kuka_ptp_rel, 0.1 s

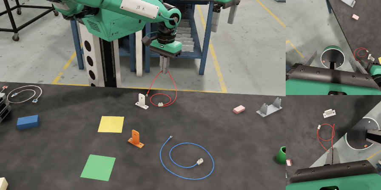R joints -61 146 58 119 105 -67 161, 485 -134 103, 0 -1 -100, -100 -8 0, 1. L joints 105 28 -86 95 -76 99 -112, 577 88 249, 0 0 -100, 0 -100 0, 110. Torso joints 588. Camera 1000 -758 572, -57 57 -59, 70 71 -1

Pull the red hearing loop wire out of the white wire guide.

R: PTP_REL {A1 0.51, A2 -0.57, A3 0.50, A4 -1.90, A5 1.57, A6 -1.28, A7 -2.56}
R: GRIP(0.0)
L: PTP_REL {A1 0.08, A2 -0.04, A3 0.03, A4 -0.07, A5 0.07, A6 0.08, A7 -0.01}
SET_torso({t1 -1.0})
